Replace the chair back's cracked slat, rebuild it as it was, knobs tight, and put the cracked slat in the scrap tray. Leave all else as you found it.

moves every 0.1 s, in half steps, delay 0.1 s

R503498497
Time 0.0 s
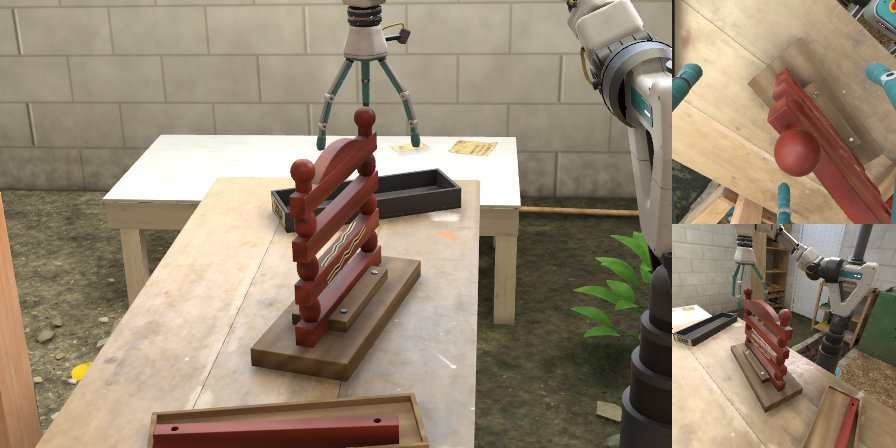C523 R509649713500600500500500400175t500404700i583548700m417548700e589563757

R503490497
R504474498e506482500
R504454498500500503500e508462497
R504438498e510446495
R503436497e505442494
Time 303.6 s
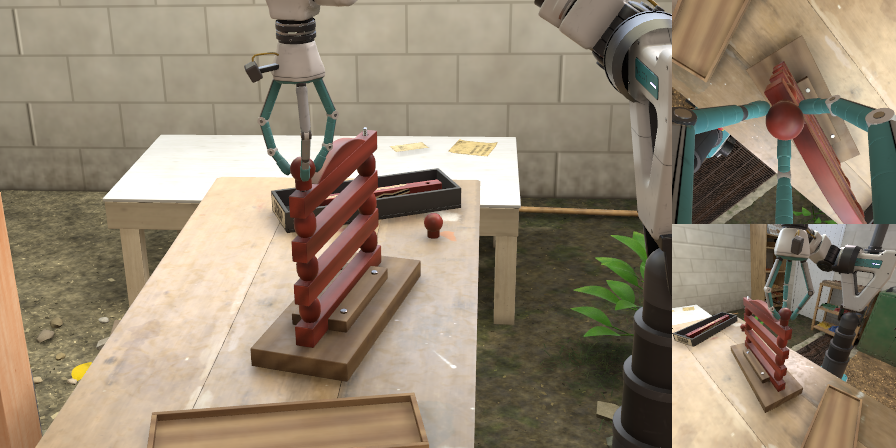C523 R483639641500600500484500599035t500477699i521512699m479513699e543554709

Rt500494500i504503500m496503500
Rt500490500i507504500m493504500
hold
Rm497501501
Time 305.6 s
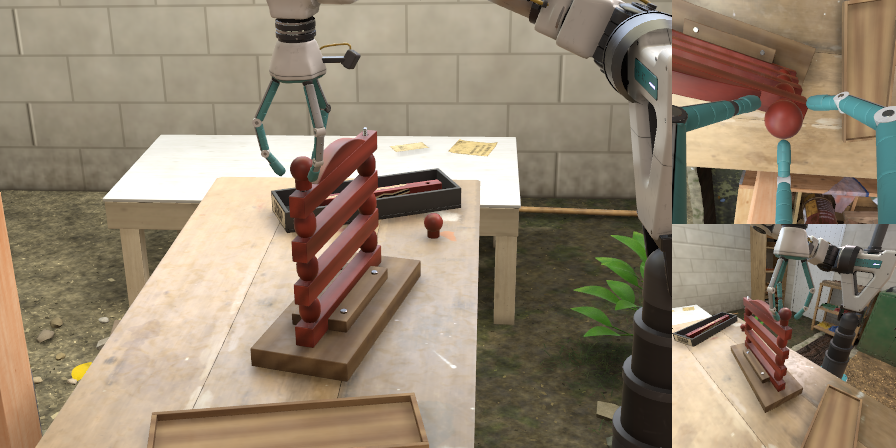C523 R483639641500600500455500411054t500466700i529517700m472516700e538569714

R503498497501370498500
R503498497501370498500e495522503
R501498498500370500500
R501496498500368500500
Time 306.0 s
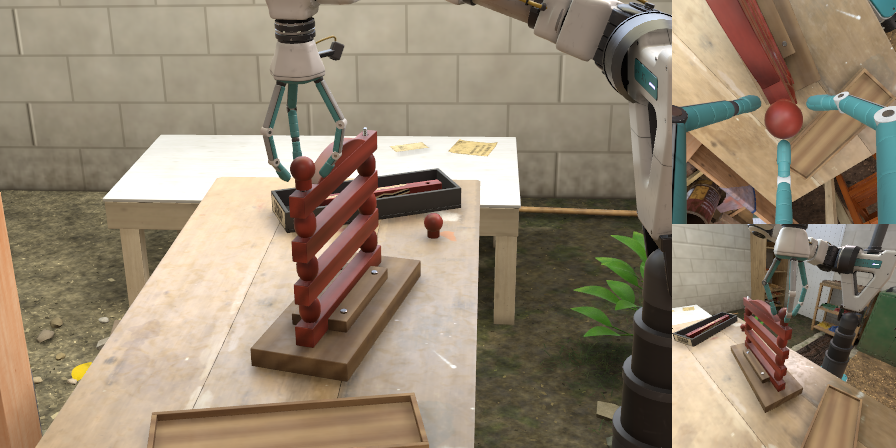C523 R483639641500600500533500405054t500466700i529517700m472516700e536574714

R504498498500370500500e498520506
R501498498500370500500
R503498497500370500500
R503498497502370501500e494520500
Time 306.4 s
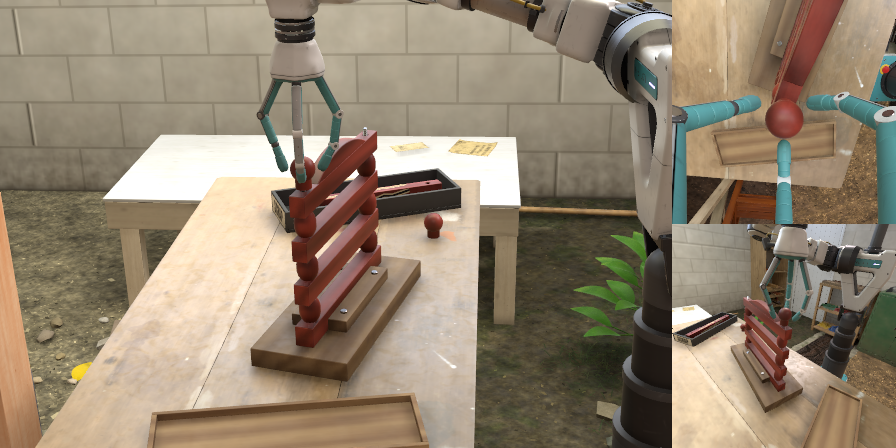C523 R483639641500600500586500449054t500466700i529517700m472516700e536577715

R501498498502370501500
R503498497500370500500
R503498497500376500500t500504500i497498500m503498500e496520502
R501498498500412500500t500509500i492495500m508496500
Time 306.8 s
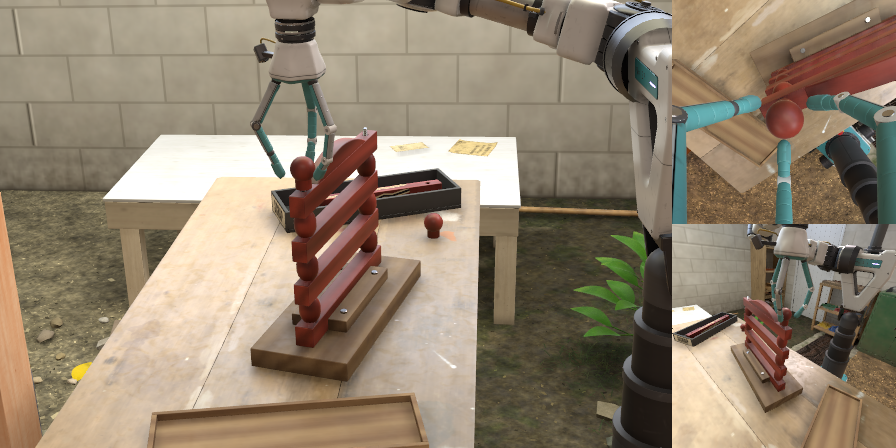C523 R483639641500600500594500535053t500466700i529517700m472516700e535580715

R503498497500454500500t500513500i489494500m511494500
Rt500513500i489494500m511494500
Rt500505498i494496498m506496498
Rt500517493i476486490m524486490
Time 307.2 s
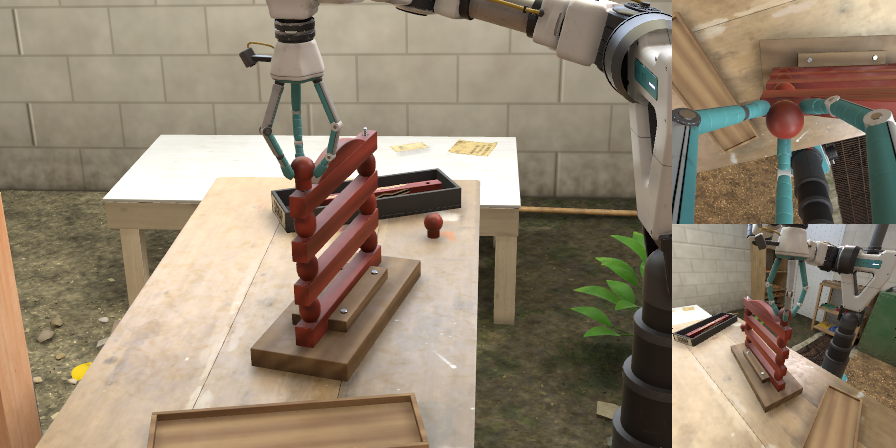C523 R482639641500600500579500561034t500478701i521512701m479512701e534582715

R503498500t500531486i459476479m540476479
Rt500538483i452473473m547473473
Rt500537484m546473474
Rt500536485i453474474
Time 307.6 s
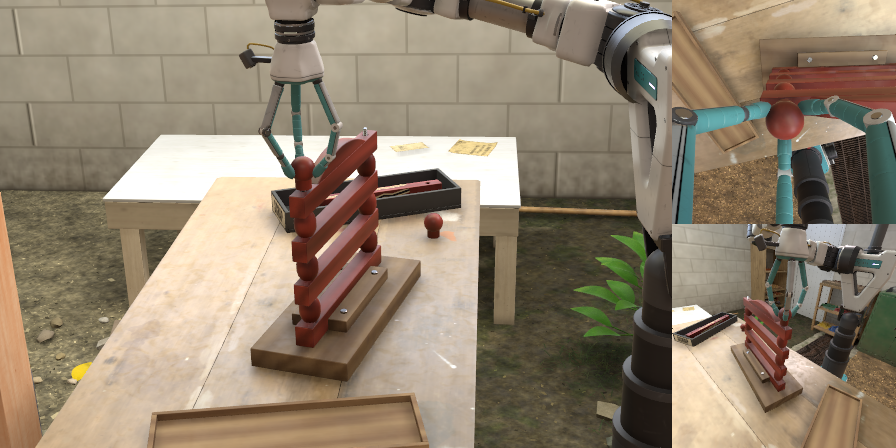C523 R482639641500600500579500561031t500479698i520511699m481512699e534582715

R504494498500524500500t500535485
R504494498499566502500e505488504
R504494498500604503500
R504494498502624501500
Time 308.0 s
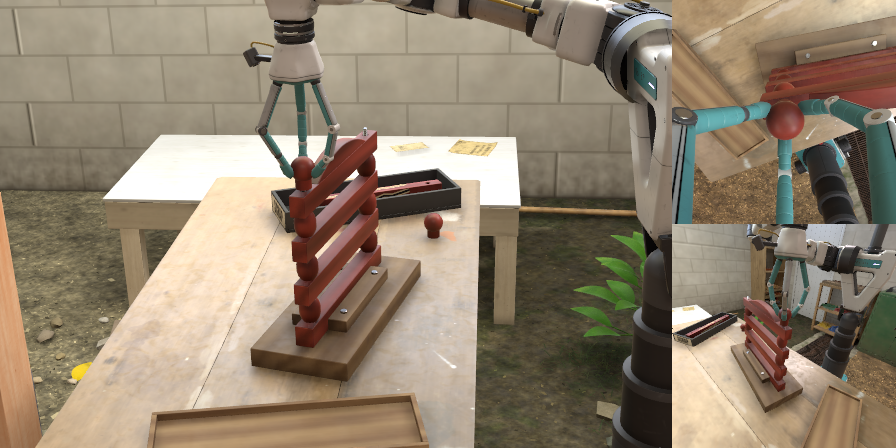C523 R482639641501600500587500549031t500479698i520511699m481512699e534581715

R504496498500630500500e506484502
R503494497500630500500
R504494498499630502500
R504494498500630500500e506480500
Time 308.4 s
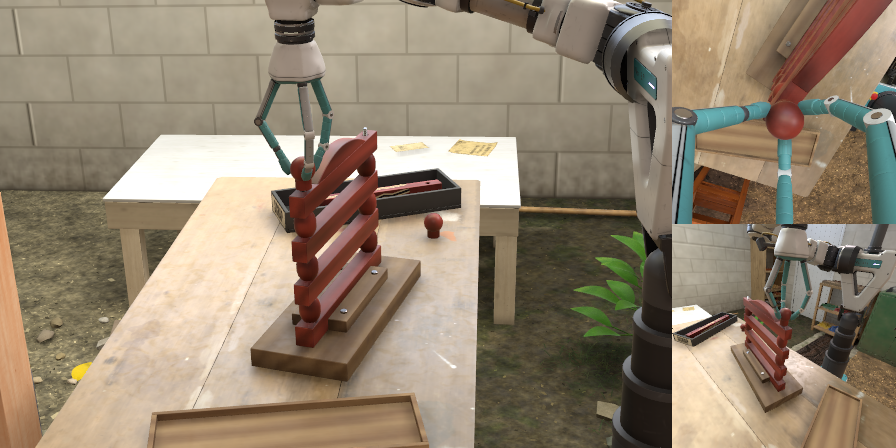C523 R482639641500600500594500465031t500479698i520511699m481511699e535578715

R503494497500630500500
R503494497502632501500
R504494495502632501500
R504494495502630501500e506482500
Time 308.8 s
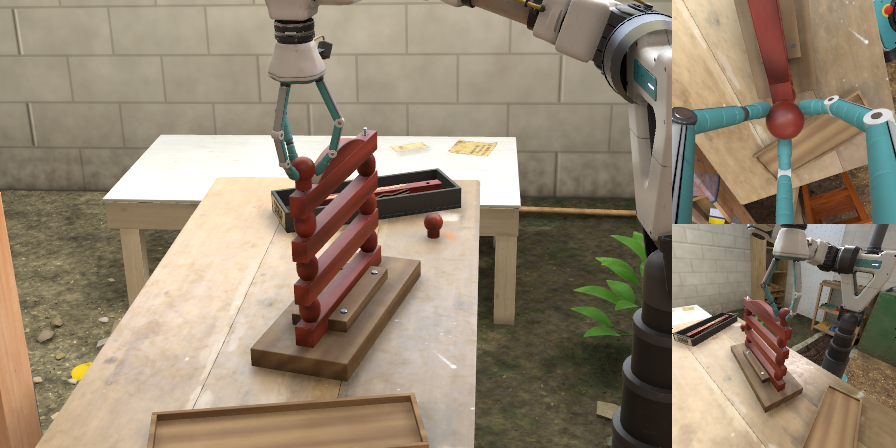C523 R482639641500600500549500413031t500479698i520511699m481512699e536575715

R503494497500630500500
R503494497500630500500e507476498
R503496497500630500500
R501494496502630501500i452475473e508474497
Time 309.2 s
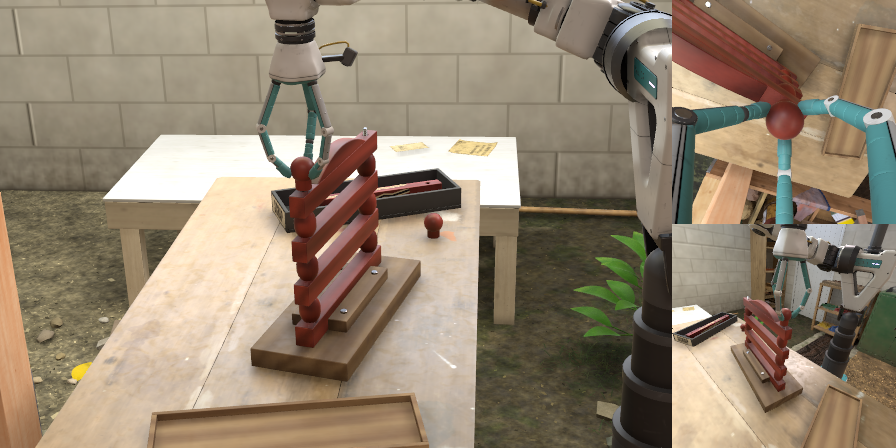C523 R483639641500600500462500407031t500479698i520511699m481511699e537571714

R501494496502632501500
R501494496502632501500e506474492
R501494496500632500500
R501494496500630500500e510474495
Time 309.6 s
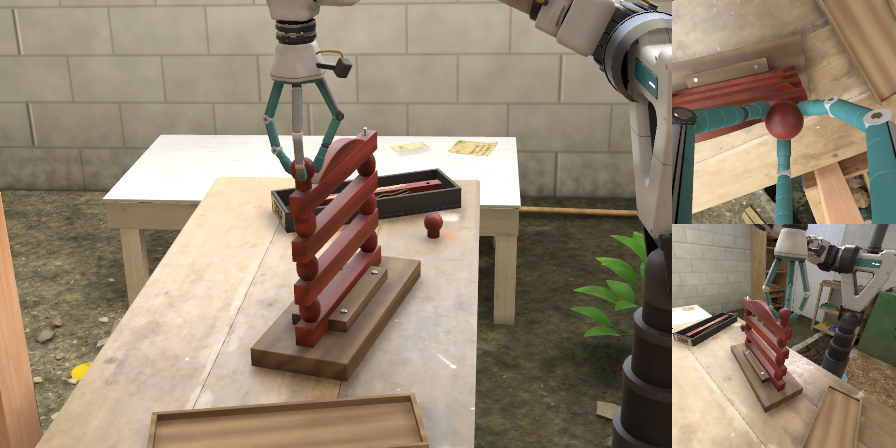C523 R483639641500600500407500463031t500479698i519511699m481511699e538567713

R500494497500630500500
R501494498500630500500
R501494498500630500500e510474495
R501494498500630500500t500535486i454474475m547474474
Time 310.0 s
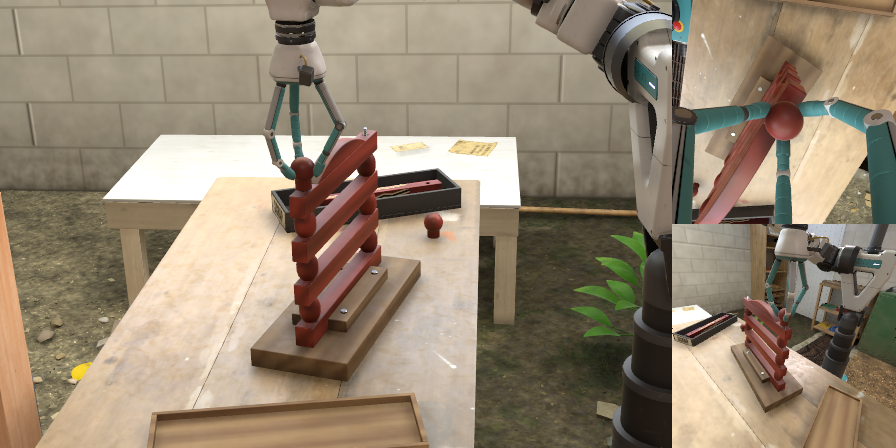C523 R483639641500600500409500540031t500479698i518511699m480510699e540562712

R501494498500632500500e511470491
R501494498502632501500
R501494498502608501500t500518494i475486490m526486490
R501494498499566502500t500500499i499500500m500500501
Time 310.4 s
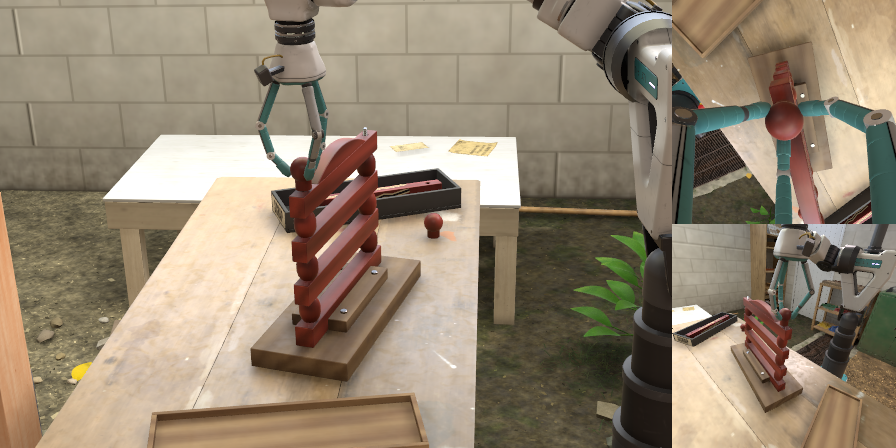C523 R483639641500600500465500594031t500479698i519511699m480511699e541557710

R501494498499528502500t500499500i500501500m499500500
Rt500499500i501501500m499500500
Rt500499500i501501500m499500499
Rt500498500i502501500m499501500
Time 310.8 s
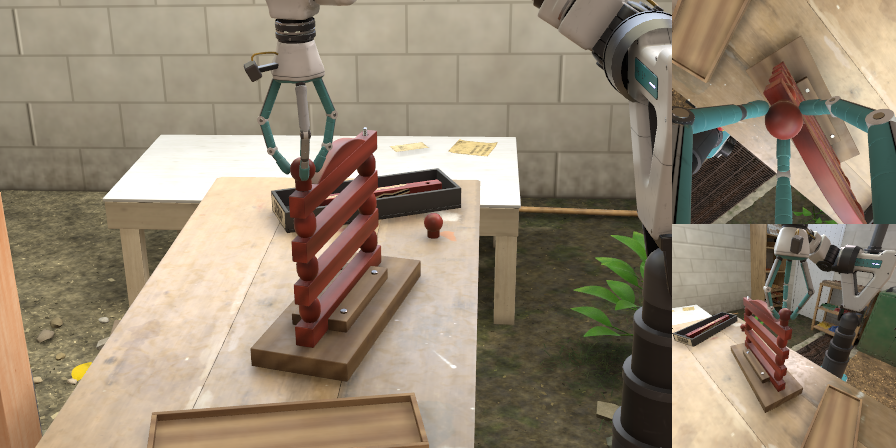C523 R482639641500600500484500599036t500476698i521513699m477512700e542555710

Rt500491501i507504500m493504500
Rt500491501i507504500
Rt500494501m495503500
Ri502501500
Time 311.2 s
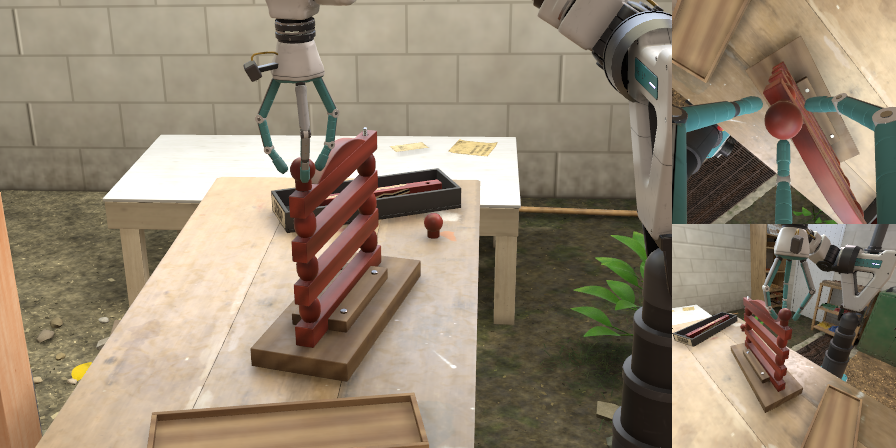C523 R482639641500600500484500599052t500467699i527516699m471516700e542555710

R504500498i501500500
hold
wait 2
R503498497500456500500e497508503
R503498497500412500500
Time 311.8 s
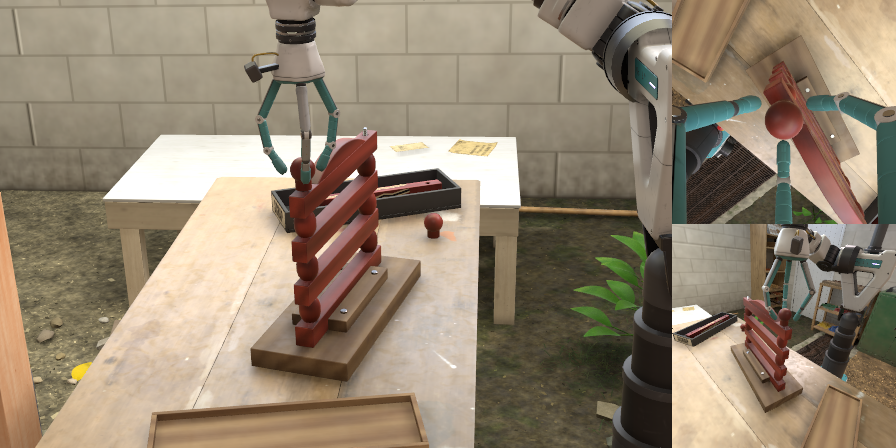C523 R483639641500600500484500599054t500467700i528517699m471516700e542555710

R503498497500380500500
R503498497500372500500e490534515
R504498498500370500500
R504496498502370501500
